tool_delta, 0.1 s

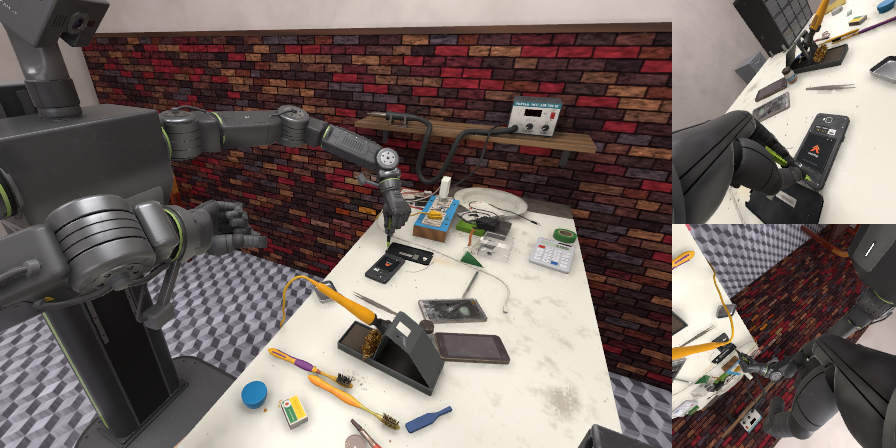R -102 242 405, 88 24 40, -46 29 84, 16, tips 14 20 91, 14 59 92, 5 37 62, -8 34 56, -18 33 50. L 153 475 824, -9 99 -10, -37 7 93, 0, tips 15 -29 104, 14 -46 106, 5 -38 53, -8 -34 48, -17 -32 45. Camera 558, 0 48 88, 100 0 0

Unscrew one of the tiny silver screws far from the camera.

R500500500500500500499t500499500i501500500m500499500r500500500l501500500 L500500503500500504499t501480492i504521490r500500500l500499500
